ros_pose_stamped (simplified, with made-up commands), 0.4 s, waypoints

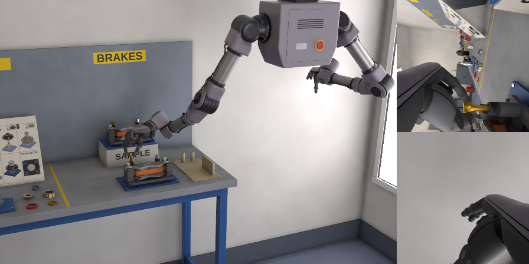R 418 -400 1178, 42 -11 -90, 87 -22 43, 96, tips 15 -12 123, 26 105 124, 5 106 125, -16 106 122, -40 102 103. L 267 658 981, -67 37 -65, -25 -93 -26, 8, tips 15 -30 124, 22 -61 126, 5 -45 63, -12 -42 56, -28 -40 51. Base. Camera -1845 1240 1783, 87 -38 -31, -39 -92 1
right_pose: {position: {x: 0.4182, y: -0.3999, z: 1.1779}, orientation: {x: 0.770, y: 0.598, z: 0.135, w: 0.176}}
right_gripper: {position: 0.0960}
right_thumb: {thumb_x: 0.0150, thumb_y: -0.0121, thumb_z: 0.1231}
right_index: {index_x: 0.0259, index_y: 0.1054, index_z: 0.1244}
right_middle: {middle_x: 0.0050, middle_y: 0.1063, middle_z: 0.1253}
right_ring: {ring_x: -0.0161, ring_y: 0.1062, ring_z: 0.1217}
right_little: {little_x: -0.0397, little_y: 0.1020, little_z: 0.1032}
left_pose: {position: {x: 0.2668, y: 0.6575, z: 0.9808}, orientation: {x: -0.906, y: 0.067, z: 0.381, w: 0.173}}
left_gripper: {position: 0.0079}
left_thumb: {thumb_x: 0.0147, thumb_y: -0.0302, thumb_z: 0.1242}
left_index: {index_x: 0.0217, index_y: -0.0612, index_z: 0.1256}
left_middle: {middle_x: 0.0050, middle_y: -0.0450, middle_z: 0.0629}
left_ring: {ring_x: -0.0117, ring_y: -0.0425, ring_z: 0.0559}
left_little: {little_x: -0.0277, little_y: -0.0398, little_z: 0.0510}
base: {forward: 0.0000, left: 0.0000, turn_left: 0.000}

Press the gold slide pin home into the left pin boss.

right_pose: {position: {x: 0.4183, y: -0.4000, z: 1.1780}, orientation: {x: 0.770, y: 0.598, z: 0.135, w: 0.176}}
right_thumb: {thumb_x: 0.0150, thumb_y: -0.0120, thumb_z: 0.1231}
left_pose: {position: {x: 0.2669, y: 0.6573, z: 0.9806}, orientation: {x: -0.906, y: 0.067, z: 0.381, w: 0.173}}
left_gripper: {position: 0.0222}
left_thumb: {thumb_x: 0.0147, thumb_y: -0.0205, thumb_z: 0.1242}
left_index: {index_x: 0.0227, index_y: -0.0718, index_z: 0.1256}
left_middle: {middle_x: 0.0050, middle_y: -0.0445, middle_z: 0.0717}
left_ring: {ring_x: -0.0116, ring_y: -0.0401, ring_z: 0.0646}
left_little: {little_x: -0.0275, little_y: -0.0383, little_z: 0.0577}
base: {forward: 0.0000, left: 0.0001, turn_left: 0.000}
